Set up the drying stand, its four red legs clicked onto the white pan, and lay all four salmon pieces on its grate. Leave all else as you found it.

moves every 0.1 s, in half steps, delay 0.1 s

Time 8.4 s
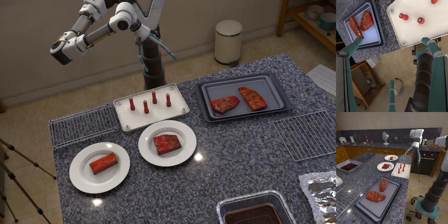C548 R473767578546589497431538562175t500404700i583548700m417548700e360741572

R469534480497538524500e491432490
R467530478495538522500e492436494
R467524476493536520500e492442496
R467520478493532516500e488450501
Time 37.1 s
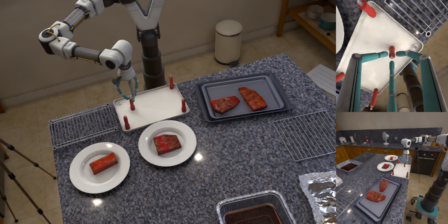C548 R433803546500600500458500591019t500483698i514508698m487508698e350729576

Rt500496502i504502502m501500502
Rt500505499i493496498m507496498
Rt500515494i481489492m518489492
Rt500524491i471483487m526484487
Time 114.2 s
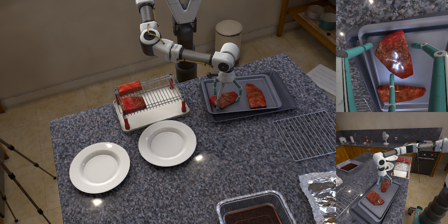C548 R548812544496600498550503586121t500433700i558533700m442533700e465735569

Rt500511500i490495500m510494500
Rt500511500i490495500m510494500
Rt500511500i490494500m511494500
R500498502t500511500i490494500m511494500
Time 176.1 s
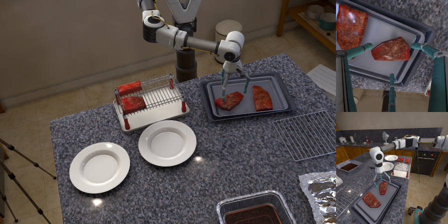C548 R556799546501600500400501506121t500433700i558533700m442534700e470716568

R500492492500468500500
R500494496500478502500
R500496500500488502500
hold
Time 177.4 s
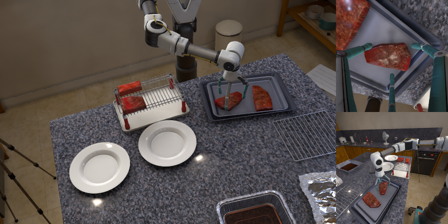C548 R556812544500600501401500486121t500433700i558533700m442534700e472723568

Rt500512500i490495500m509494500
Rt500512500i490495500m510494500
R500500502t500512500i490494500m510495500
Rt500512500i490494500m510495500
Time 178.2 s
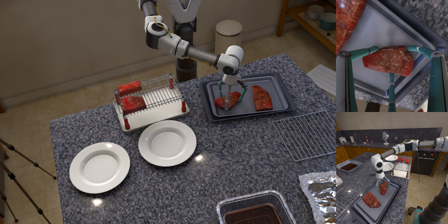C548 R556816544500600500401500487092t500449700i546526700m454527700e473725569

Rt500510499i493497499m507497499
Rt500515499i487493499m517492499
R502500504t500517498i482490498m522489498
Rt500516498i481489497m521488497
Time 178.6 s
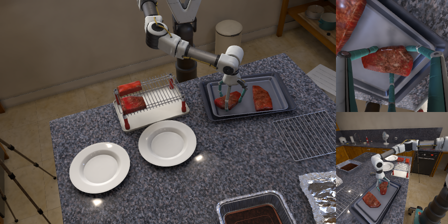C548 R556816544500600500401500487088t500451699i544525699m454526699e473725569

Rt500515498i481490497m521488497
Rt500515498i481491497m521488497
Rt500514498i482492497m521488497
Rt500513498m521488497
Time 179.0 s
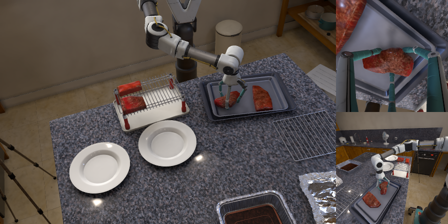C548 R556816544500600500401500486070t500462698i535518698m460523699e473725569

Rt500508500i489496499m517490498
Rt500505501i493498500m514491499
Rt500503500i495500500m512493499
Rt500503500i496500500m510494500
Rt500502500i497500500m509494500
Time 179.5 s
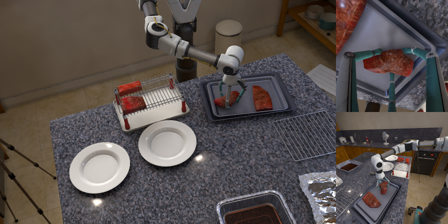C548 R556816544500600500401500487066t500463699i533517699m461523699e473725569

R500496504500500502500t500507499i492497499m514491498
R498488504500500508500t500513498i484493497m521487497
R498478502503502514500t500515497i481491496m524486495
R496472498503508516500i482492496
R494472494503516514500t500512497i483493496m523487495
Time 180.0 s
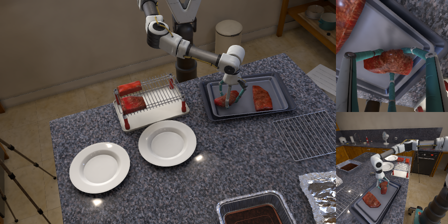C548 R556815544496600501401496487059t500468698i530514699m464521700e475724569

R491474490503522514500t500511498i484495496m523487495
R489476489503528510500m523487495
R487482485502534508500t500507500i484496497m522491495
R485490483500542504500t500489504i501507503m501504502
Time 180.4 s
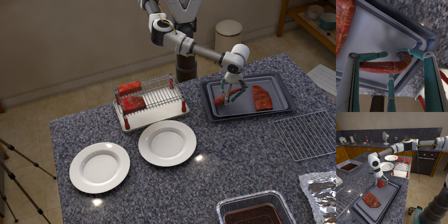C548 R553811542489599504401489499037t500481696i525509697m473512698e479722570

R485494481500544502500i502509503m499506502
R489496487500532500500i501510502m500507501
Ri494506500m507504499
Ri491503499m510502499
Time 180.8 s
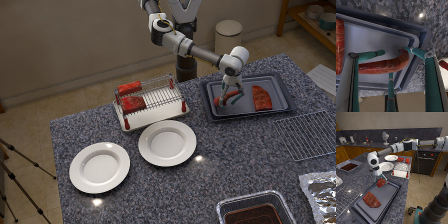C548 R551810539489599508404487523058t500470700i534518701m465516701e478722570

Ri489501499m512501498
Ri488500498m514500498
Ri486499498m515499498
Ri485498497m516499497
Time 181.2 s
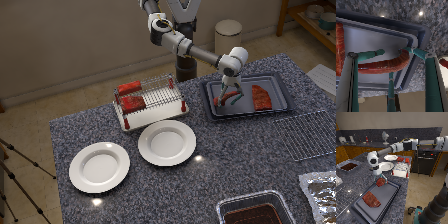C548 R551810539489599508404488524058t500470700i533519701m467517701e478722570

Ri485497497m516499497
Ri484496497m516499497
Ri484496497m516499497
Ri484497497m516499496
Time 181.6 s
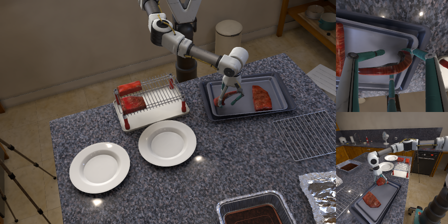C548 R551810539489599508404488524052t500470700i530517700m470516700e478722570

Ri485497497m517499496
Ri485497497
hold
Rm516499497
hold
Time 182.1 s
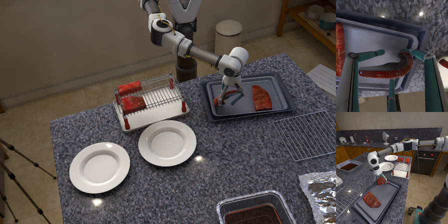C548 R551810539489599508404488524048t500470700i526515699m473515699e478722570

Rm516500497
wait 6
Ri487498497
R500500504t500496500i490500498m510503498
R501504510498500496500t500494500i493501498m507504498
R501508514496500494500i494502499m506505498
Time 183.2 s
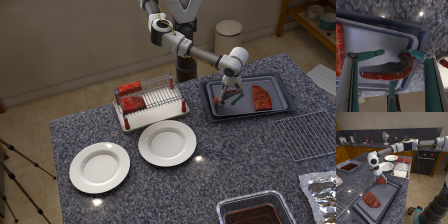C548 R551810539490599508404488524051t500467700i527515699m473516699e478723569

R501508516496500492500t500497500i494502499m507504498
R501508518496500492500i494502499m508503498
R501508518496500492500
R501510518494500492500i493502498
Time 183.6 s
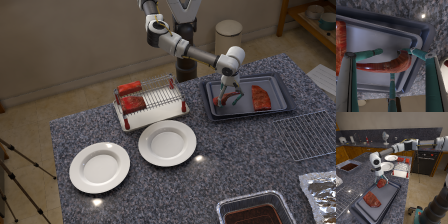C548 R551812541494600504403493524059t500464700i531517699m469520699e473723569

R501510518494500494500m509500499
R501510518496500494500m509499499
R501508516496500494500m509498498
R499508514496500494500i491502499m509497498
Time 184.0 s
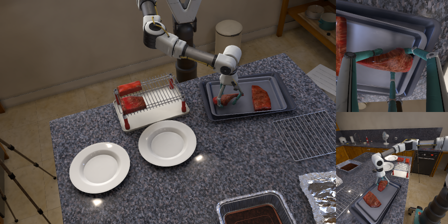C548 R552814543498600501403498524061t500464700i532518699m469521700e470724568

hold
Ri491502500m509497499
Rm509497499
Rm508496499
hold
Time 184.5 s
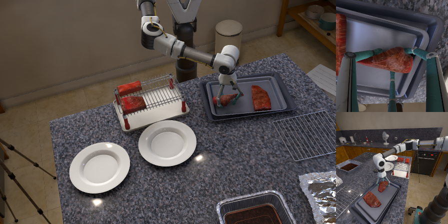C548 R551815544500600500403500524061t500463700i532518700m469519700e467725568

Rt500505500i497501500m503498500
R500500504t500511500i499500500m501499500
Rt500513500i499500500m501499500
R500502504t500513499i498501499m501499499
R500502506t500503499i491498499m508496499
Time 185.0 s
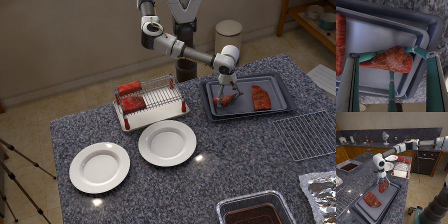C548 R551816544500600500403500524057t500476700i537518700m465519700e467725568

R500502506t500506497i483494497m516491497
Rt500510496i476490495m523488495
R500502504t500511497m522488495
Rt500508498i481495496m521489495
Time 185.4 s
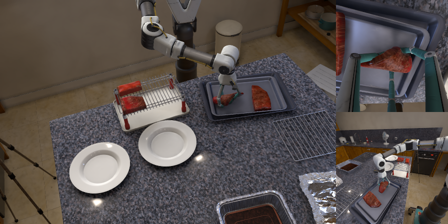C548 R551816545500600500403500524036t500485696i526509697m472514699e467725568

R500500504t500506499i483497497m520490495
Rt500505500m519491496
Rt500505500i485498498m519491496
R500498504t500504500i485498498m519492496
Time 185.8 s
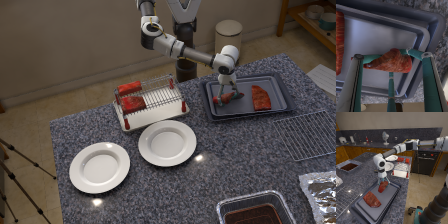C548 R551816545500600500403500524025t500491695i521506697m476511698e467725568

Rt500504499i485498497m519492495
Rt500504499i485498497m518492495
Rt500504500i493498499m513495497
Rt500501501i499500501m509497498
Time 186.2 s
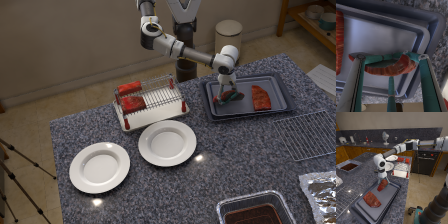C548 R551816545500600500403500524007t500495695i508504695m485507697e467725568

Rt500499501i503502502m506499499
Rt500499501i503502502m505499499
Rt500498502i503503502m503500500
Ri503502501m502500500
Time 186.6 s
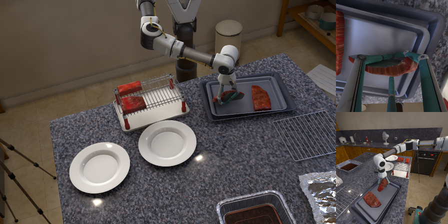C548 R551816545500600500403500524012t500493697i512506697m485507698e467725568

R502498502t500498501i502502501m502501500
R502496502t500492501i504503501m498503500
R500494504500502500500t500483501i508505501m494506501
R496494506500508500500t500481501i509506501m492507501
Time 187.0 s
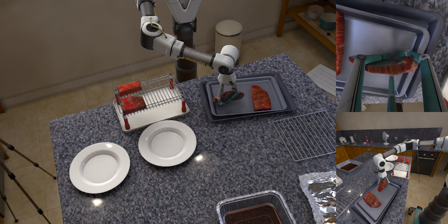C548 R551816545500600500403500525020t500488699i516509699m483508699e467725568

R494494508500512500500t500485501i508505501m493505501
R496494508500516500500t500494500m496504500
R498492506500514500500t500499500
R500486504500510500500
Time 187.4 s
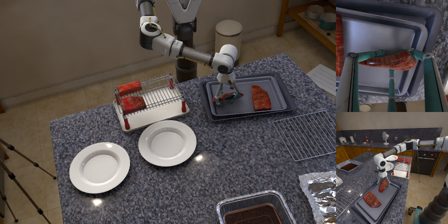C548 R550815546500600500405500533047t500470700i526514700m473515700e465725568

R500482504
R498478504t500505499i493497498m508496498
R498476504t500510497i486493496m515492496
R498474504t500512497i483491495m518490495
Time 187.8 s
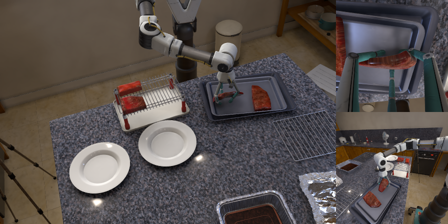C548 R550813546500600500406500534038t500476698i521512698m475513700e464723568

R500476504t500507499i490495498m513493497
Rt500493503i507505503m497503501
Rt500489503i514509504m492508502
Ri515509503m491508501
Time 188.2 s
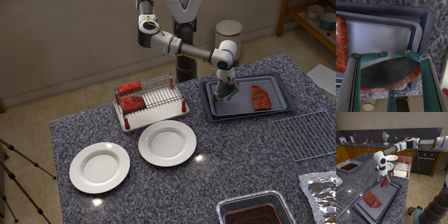C548 R549810547500600500406500535031t500478699i518510698m479510699e464722567

Rt500505500i498499501m505499500
R500496502t500505500i495498500m506497499
Rt500505500m506497499
Rt500505500i494497499m507497499
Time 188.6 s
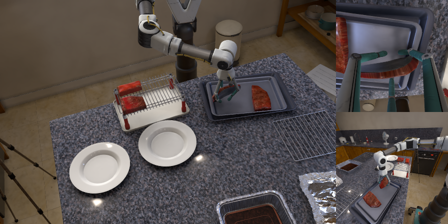C548 R549810546500600500406500534038t500478700i523513700m475512701e464722567

Rt500505500
Rt500505500i494497500m508498499
Rt500505500i495498500m508498499
Rt500505500i495498500m509497499
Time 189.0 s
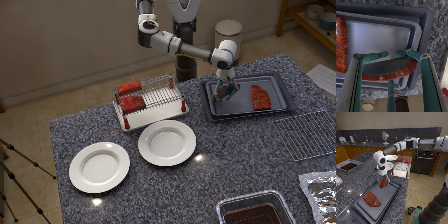C548 R549810546500600500406500534028t500485700i519510700m478510701e464722567

Rt500505500i494497500
Rt500505500i494497499m509497498
Rt500505500i494497499m510497498
Rt500505500i494497499
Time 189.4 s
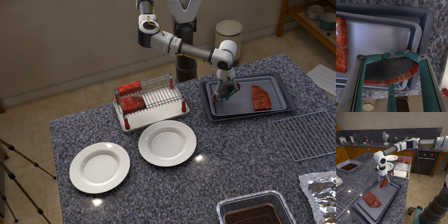C548 R549810546500600500406500534017t500491700i514507700m482508701e464722567

Rt500505500m509497498
Rt500506499i496498500m509497498
Rt500507499i496498500m505499498
Rt500507499i496498500
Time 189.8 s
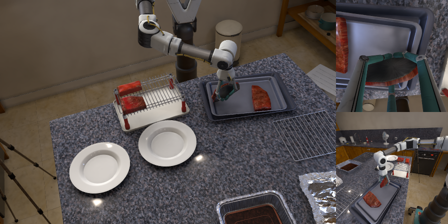C548 R549810547500600500406500534009t500494700i509505699m484507701e464722567

Rt500507499i496498500
Ri495498500
Rm504498498
Ri494497499
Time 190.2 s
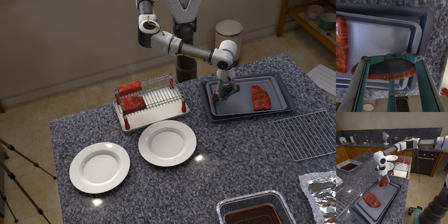C548 R549810546500600500406500534007t500497701i507504700m483509701e464722567

Ri494496499
Ri493496499m504499499
Ri493495499
Rt500507497i493495496m508497497
Rt500512495i487492493m515493495
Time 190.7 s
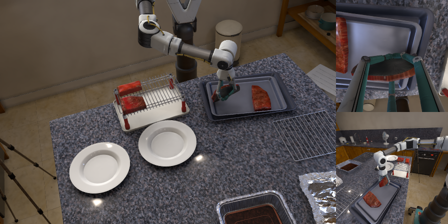C548 R549810546500600500406500534007t500497701i505504702m483509701e464722567

Rt500517493i481489490m520489492
Ri481488491m519490493
hold
hold
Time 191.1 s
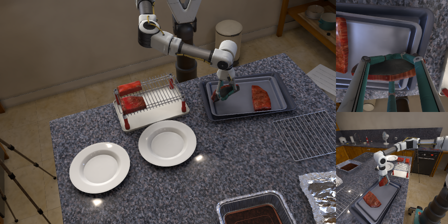C548 R549810546500600500406500534002t500498700i505504701m487506699e464722567

hold
R494498504
R486498507
R480500507
R478500507
R476502507
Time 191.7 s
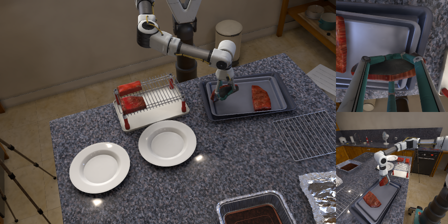C548 R548810547500600500406500534001t500498700i505504700m488505699e462722567

R476502509
R476502509
R478502507500502500500
R482500507
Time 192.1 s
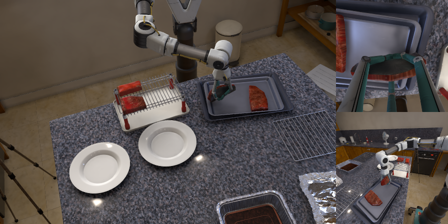C548 R544811548500600500406500534001t500498700i505504700m488505699e458722567

R482500507500504502500
R482500507500504502500
R480500507500506502500
R480500505500506500500
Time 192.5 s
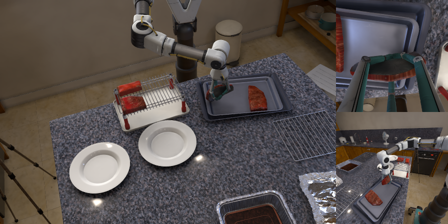C548 R541811549500600500407500536001t500498700i505503700m488504699e455721567

R480500505500506500500
R482500505500506500500
R482500507500506500500
R482500507500506502500
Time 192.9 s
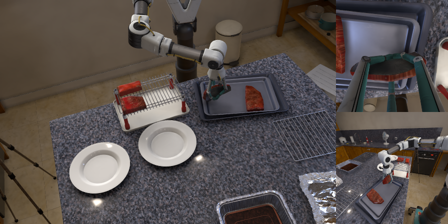C548 R539811549500600500408500539001t500498700i505504700m488505699e453721567

R480500507500506502500
R484500505
hold
hold
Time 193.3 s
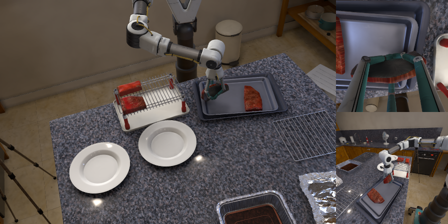C548 R536811550500600500409500542001t500498700i505504700m488505699e450721567

hold
hold
R512500499
R522500495
R532500492
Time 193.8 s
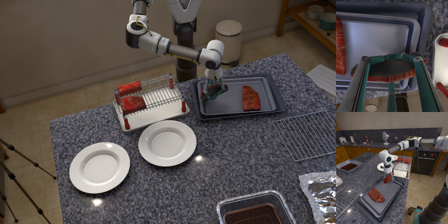C548 R536811549500600500409500542001t500498700i505504701m488505699e452722567

R534500492
R536498492
R535498490
R537498490
